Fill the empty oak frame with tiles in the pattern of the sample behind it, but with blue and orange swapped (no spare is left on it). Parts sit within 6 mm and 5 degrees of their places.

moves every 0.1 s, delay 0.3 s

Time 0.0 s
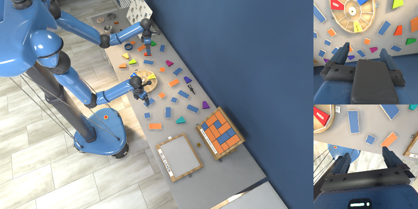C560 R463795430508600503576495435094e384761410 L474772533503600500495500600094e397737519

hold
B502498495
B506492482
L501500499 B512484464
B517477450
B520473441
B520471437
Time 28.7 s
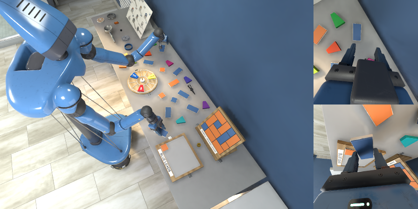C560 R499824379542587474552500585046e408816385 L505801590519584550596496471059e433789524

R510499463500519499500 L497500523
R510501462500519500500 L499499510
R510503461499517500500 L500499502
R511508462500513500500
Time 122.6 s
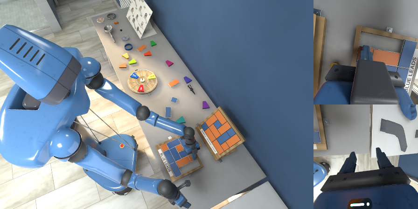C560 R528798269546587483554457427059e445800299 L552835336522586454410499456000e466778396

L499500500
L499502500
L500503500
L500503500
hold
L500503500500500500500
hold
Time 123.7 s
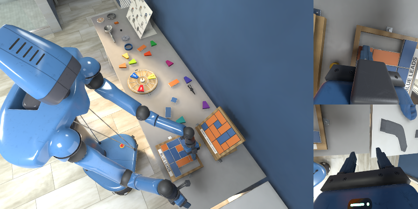C560 R528798269547587483554457427059e445800299 L552835336522586453410500456000e466778396

L499504503
L498504503
L498504503
L498504503
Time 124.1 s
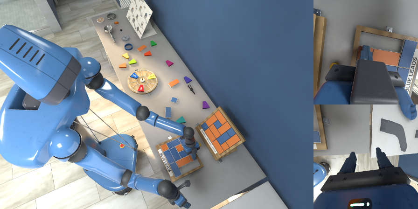C560 R528798269546587483554457427059e445800299 L552835336522585453410500457000e466779396

hold
hold
hold
L500498501500500500500
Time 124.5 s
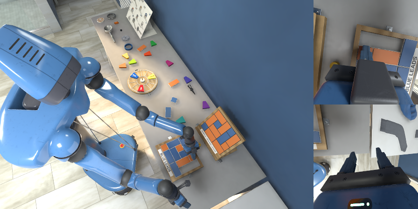C560 R528798269547587483554457427059e445800299 L552835337523585453410500457000e465780397

L500496501500500500540
L501495498501500500540
L501496495501500500540
L501497496500500500540
L500499498500500500540
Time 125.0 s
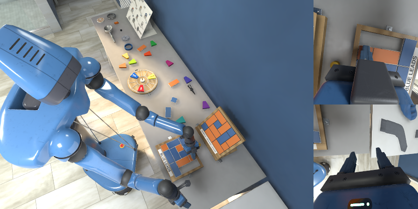C560 R528798269546587483554457427059e445800299 L552834337523585453410500457000e465781397

L500499500500500500533
L500499500
hold
hold
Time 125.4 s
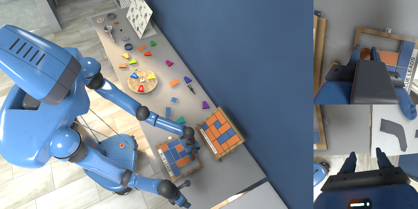C560 R528798269547587483554457427059e445800299 L552833336523586454410500456040e466779396

hold
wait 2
R502501508501498500500 L500491501
R505504517501496500500 L499483503
R508507530502494500500 L494477516500499500500
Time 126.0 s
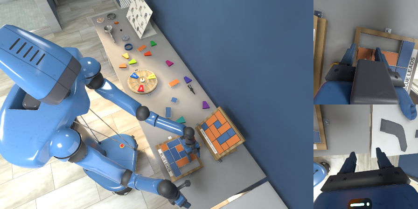C560 R528798269546587483554457427059e445800299 L552833336522586454410500457059e466779396

R510509542503492501500 L488475530500498499500
R509510550503490501500 L484479541500495497500
R508511554503489501500 L482484547500492495500
R506511554504489501500 L481488549501491494500
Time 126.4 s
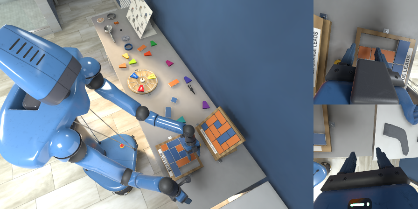C560 R531801278547587489559459430059e445801304 L550825340523586454410501456059e462786400

R504511554504489501500 L481489549501490494500
R501511554504489501500 L482490550501488494500
R499511554504489502500 L482491551502488494500
R497511554504489502500 L481491552503489494500
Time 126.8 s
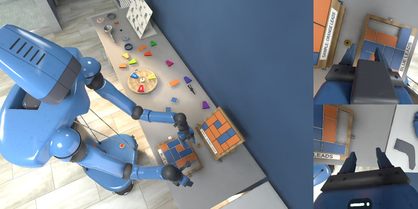C560 R534805299547588499569463438059e445802310 L544819358534584457415507447059e453798407

R495511554504490502500 L481490552503488494500
R492511553505490502500 L481490551503488494500
R489511553504489502500 L481490551503488494500
R487511552504489502500 L482490552504488494500
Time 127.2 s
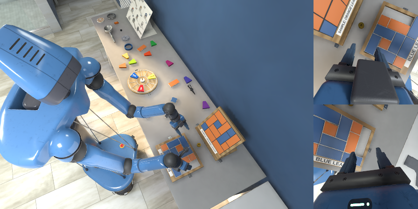C560 R533811326543589513580469450059e443804320 L535814383550580468429517432059e438810418

R485511552504489502500 L482490552504488494500
R482510551504489503500 L481490552504487494500
R480510551504490503500 L480490552505487494500
R478510550504490503500 L480490552506488495500
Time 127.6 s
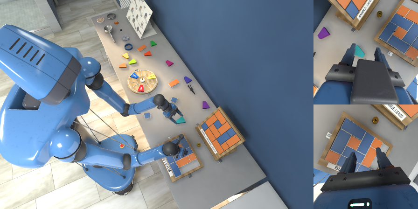C560 R528816349537590525589474462059e440806327 L526809405562576482444527422059e427815424

R476510548504489503500 L481490552505487495500
R474507547503489503500 L481490552505487495500
R471504547503489504500 L480490553506487496500
R469502546503490504500 L479489553506487496500
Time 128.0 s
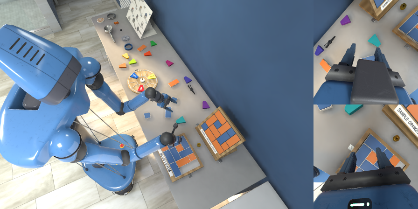C560 R519820372528589535595480475059e436807333 L518804428570571499462536415059e418818428

R467501544503490504500 L479489552506487496500
R464500542503489504500 L480490550506489497500
R463500541504489504500 L481491547504492498500
R461501539503490505500 L485493536502495499500
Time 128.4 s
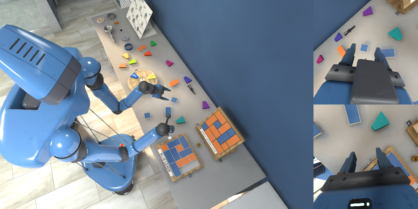C560 R506822392517589542598486490059e432808339 L509800451573566518482545413059e411819430

R460501538503490505500 L490495524
R458502535503489505500 L496497512501499500500
R457504533502490505500
R461512527502491504500
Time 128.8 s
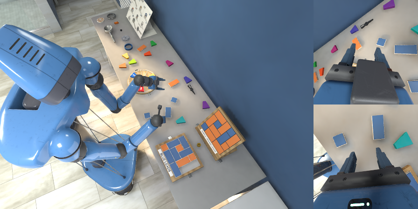C560 R489823410504588548600493505059e428809345 L501796469573562529492549413059e410820433

R467520521502492503500
R480523512501496502500
R494520503 L500500500
R500512499
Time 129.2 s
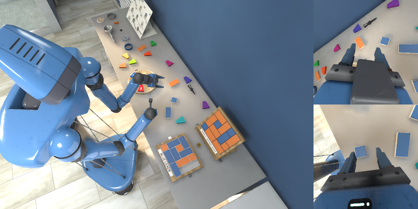C560 R472827424491586550598499520059e422811347 L501796471572562530492550414059e410820433

hold
R500500500
hold
hold
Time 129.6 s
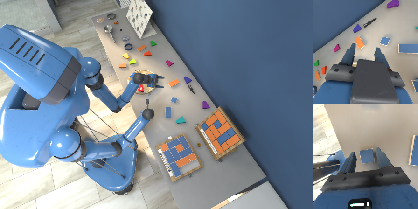C560 R469834426489586550598500522059e420812346 L501796471572562530492550414059e410820433

hold
hold
R501499500
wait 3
R499504502500499500500
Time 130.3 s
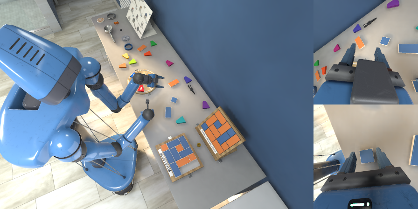C560 R469834426489586550598500522059e420812346 L501796471572562530492550414059e410820433

R499508503
R499510502
R500510500
R500508499
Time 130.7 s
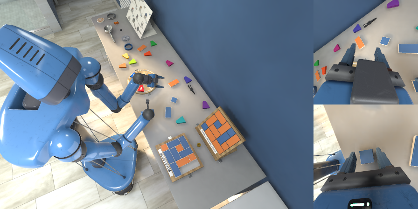C560 R469835426489586550597500523059e420812346 L501796471572562530492550414059e410820433

R500505499
hold
hold
R500499500500500500476
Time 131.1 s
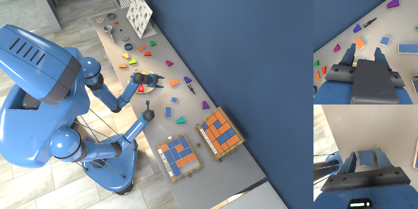C560 R469839426489586550597500523059e419812346 L501796471572562530492550414059e410820433

hold
hold
R500500500
hold
hold
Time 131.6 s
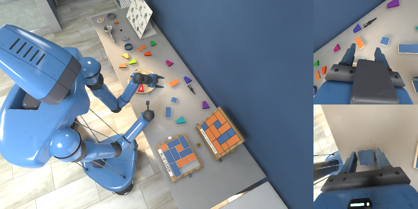C560 R469839426489586550597500523047e419812346 L501796471572562530492550414059e410820433

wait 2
R500491500
R501481498
R507471489500502500500
R514466478500505501500
R521472467500510501500
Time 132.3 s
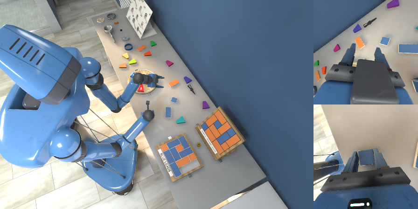C560 R469836426489586550597500523046e420812346 L501796471572562530492550414059e410820433

R527484459500515500500
R529493455500518500500
R530497454500519500500
R530500454499519500500
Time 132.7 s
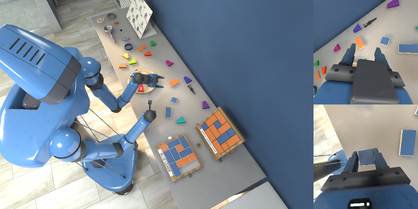C560 R476824415494586551599500511046e423812342 L501796471572562530492550414059e410820433

R529500455499519500500
R529500455500519500500
R530500454500519499500
R530500453499519499500
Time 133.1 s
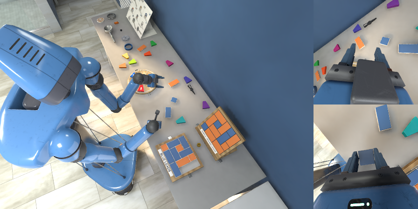C560 R488823397507586551599501486046e423813336 L501796471572562530492550414059e410820433

R529500454499519500500
R529500454500519500500
R529500454500519500500
R529500453499519500500
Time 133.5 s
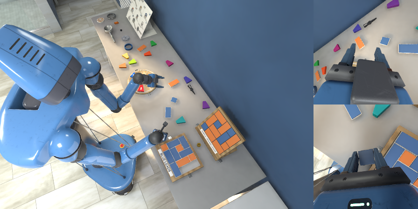C560 R502823374523586546589500455046e423814328 L501796471572562530492550414059e410820433

R529500453499519499500
R529499453500519499500
R529500453500518500500
R528501454499518500500
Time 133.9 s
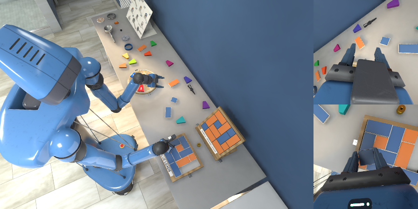C560 R514823356533586539575501434046e426813324 L501796471572562530492550414059e410820433

R526503456499516500500
R524508460500511500500
R521512466500507499500
R513515478
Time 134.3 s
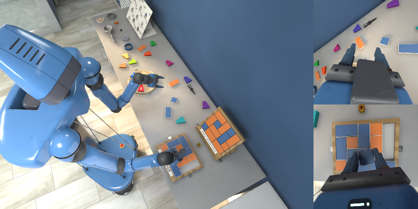C560 R526824335543586528554500416046e431811319 L501796471572562530492550414059e410820433

R506515489499501500500
R502510496
hold
hold
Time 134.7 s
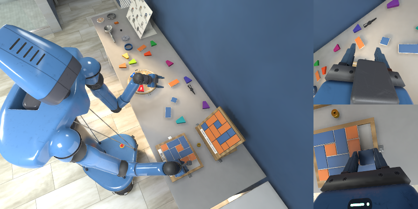C560 R535829321547586523543500410046e435809315 L501796471572562530492550414059e410820433

hold
hold
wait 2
R499501502
R499502503
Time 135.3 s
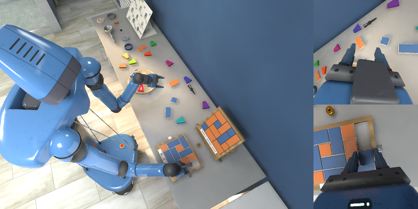C560 R536831320546586522543500410046e434809315 L501796471572562530492550414059e410820433

R499502502
R499503501
R500505500
R500506500
R500505500
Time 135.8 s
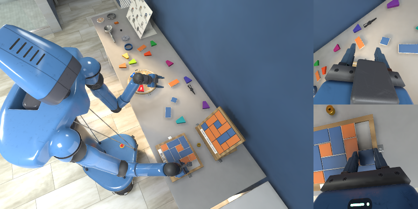C560 R536832320546586522543500410046e434810315 L501796471572562530492550414059e410820433

R499503500
hold
R500500500
hold
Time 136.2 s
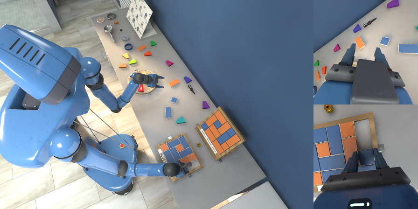C560 R536834320546586522543500410046e433810315 L501796471572562530492550414059e410820433

hold
R500499500500500499513
hold
hold
hold
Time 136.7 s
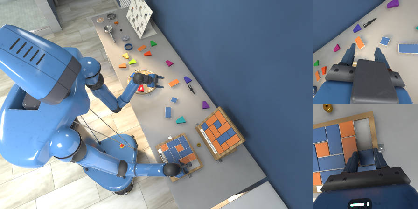C560 R536835320546586522543500410046e433810315 L501796471572562530492550414059e410820433

hold
hold
hold
hold
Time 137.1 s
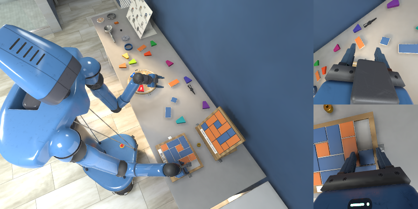C560 R536835320547585522543499410059e433810315 L501796471572562530492550414059e410820433

R499492501
R499482504
R497476518500498500500
R493475534500495500500
R490482547501490500500
R489491553501486500500
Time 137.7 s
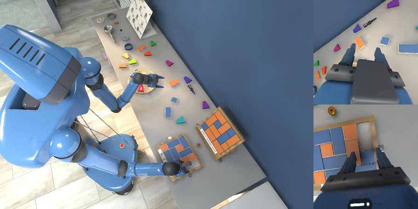C560 R535828324547585522544499410059e434809316 L501796471572562530492550414059e410820433

R488497555500483500500
R488499555501483500500
R488500555501483500500
R488500555501483500500
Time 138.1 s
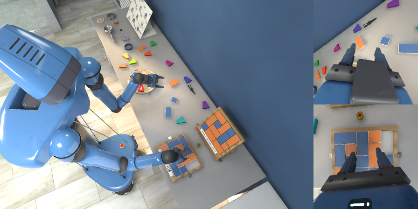C560 R530823346542585531561499420059e435809322 L501796471572562530492550414059e410820433

R488499555501483500500
R488499555501483499500
R487499555501483499500
R487499554501483500500
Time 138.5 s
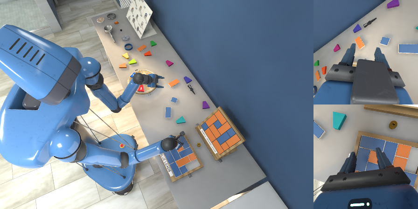C560 R526823367534585541577500436059e435808328 L501796471572562530492550414059e410820433

R487499554501483500500
R487500554501483500500
R487500553501484500500
R488500552501484500500
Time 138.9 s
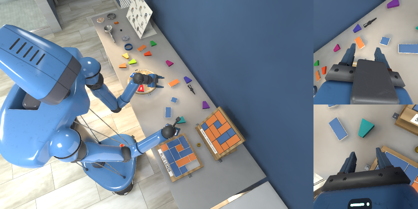C560 R519823395521584550592500461059e439804338 L501796471572562530492550414059e410820433

R488502550501485500500
R489505547501487500500
R490512542500491500500
R492518535500495499500
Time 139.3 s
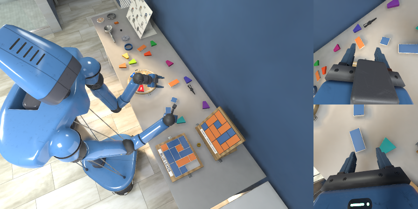C560 R515824415509584553598500482059e442800346 L501796471572562530492550414059e410820433

R495520521
R498517509
R500510502500500500500
hold
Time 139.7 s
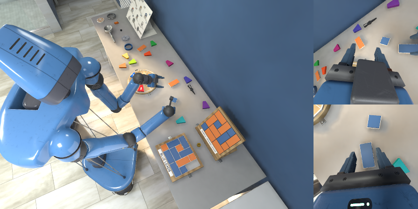C560 R510830433503584554600500494059e444794356 L501796471572562530492550414059e410820433

R500500499
hold
hold
hold
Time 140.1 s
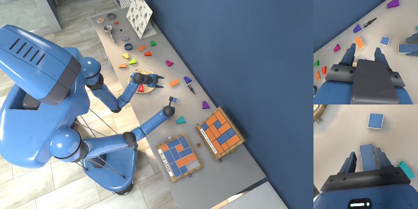C560 R510834434503584554600500494059e444794356 L501796471572562530492550414059e410820433

R501505498
R502509497
R501511497
R500510499
R500508500
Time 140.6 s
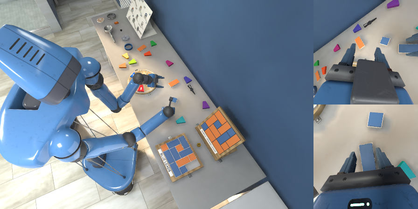C560 R511835433503584554600500494059e444794356 L501796471572562530492550414059e410820433

R500504500
hold
hold
R500500500500500500477
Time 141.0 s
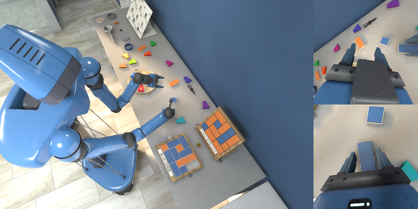C560 R511839433503584554600500494059e443794356 L501796471572562530492550414059e410820433

hold
hold
hold
hold
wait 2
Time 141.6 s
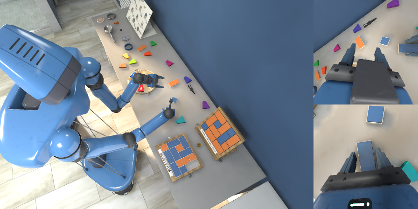C560 R511839433503584554600500494051e443794356 L501796471572562530492550414059e410820433

hold
R500491500
R501481498
R504471489500502500500
R508465477501505500500
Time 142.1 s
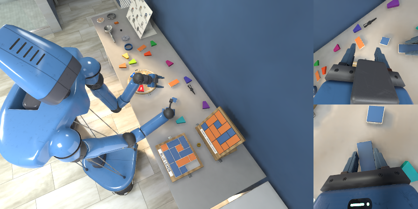C560 R511838433503584554600500494046e443794356 L501796471572562530492550414059e410820433

R514472464501509501500
R518483455500513501500
R520492450500516500500
R521497449500517500500
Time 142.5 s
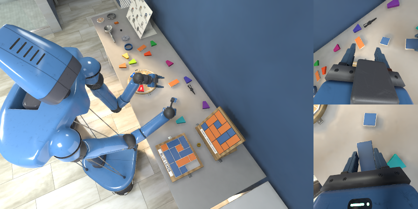C560 R515825423507584555599500487046e444796351 L501796471572562530492550414059e410820433

R521499449499517500500
R520499449499516500500
R520500450500516500500
R520501449500517500500
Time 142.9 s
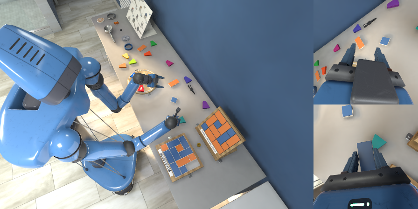C560 R524823401520584551593501462046e443801342 L501796471572562530492550414059e410820433

R520500449500517500500
R520499448500517500500
R520499448500517500500
R520499449499517499500
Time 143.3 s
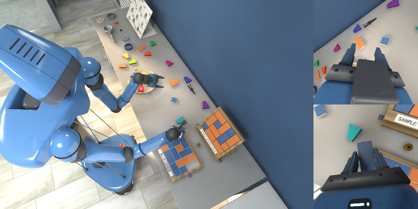C560 R533823378532584544580501440046e442803333 L501796471572562530492550414059e410820433

R519500449499516499500
R519500449500516500500
R518501451500516500500
R517503454500514500500
